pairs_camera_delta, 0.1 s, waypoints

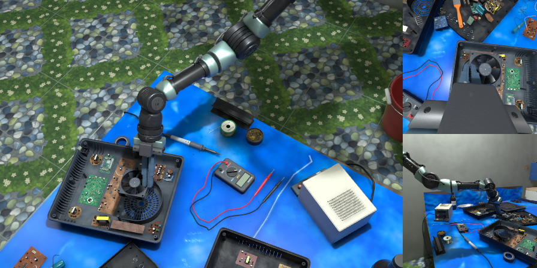R -150 135 1248, -9 92 39, -98 -15 14, 4. Camera 1916, -4 -54 -84

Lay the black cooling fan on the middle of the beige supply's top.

position x=+24 y=-73 z=-133 rotation rx=-0.1 ry=+0.1 rz=+0.1 grip=-4
